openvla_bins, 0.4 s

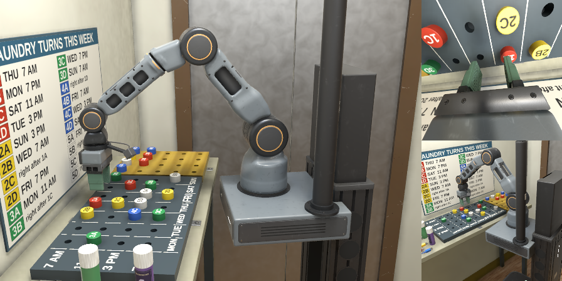R -313 117 1203, 1 96 29, -9 29 -95, 45. Base. Camera 540, -2 -96 -29

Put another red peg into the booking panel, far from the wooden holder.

147 106 196 128 128 128 124 128 128 128
